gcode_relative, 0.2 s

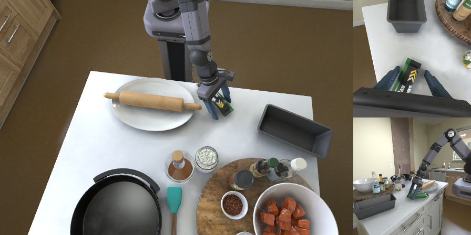R 439 290 19, 21 39 -90, 88 -47 0, 86. Camera 823 201 807, -37 -11 -92, -16 99 -5

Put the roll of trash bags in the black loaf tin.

G91 G1 X-11.1 Y-3.5 Z-0.2 A0.0 B0.0 C-3.2 S86.3
